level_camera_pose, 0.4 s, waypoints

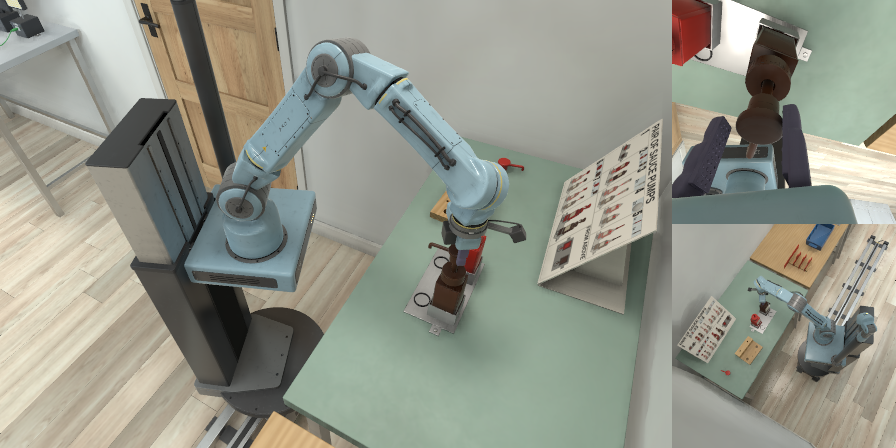R 218 709 584, 1 100 0, 3 0 -100, 49. Base. Camera 925, -3 72 70, 100 4 0
R555677396501600500503500400049 B500500500

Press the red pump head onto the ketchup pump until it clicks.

R555665395
